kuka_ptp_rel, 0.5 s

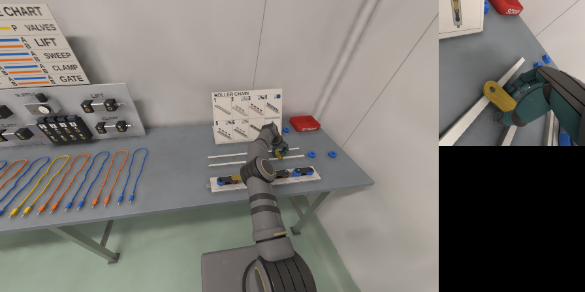R joints -3 76 -56 46 23 56 63, 611 -271 16, 0 1 -100, 10 -99 -1, 39, tips 13 12 105, 17 63 105, 4 63 105. Torso joints 551. Base. Head -8 43. Camera 22 147 669, 72 -10 -68, -14 -99 0

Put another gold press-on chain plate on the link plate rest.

PTP_REL {A1 -1.17, A2 -3.84, A3 -0.50, A4 2.20, A5 -0.74, A6 1.42, A7 -1.94}
GRIP(40.2)
SET_thumb({thumb_x 0.0, thumb_y 1.9, thumb_z 0.2})
SET_middle({middle_x -1.0, middle_y 0.8, middle_z 0.1})
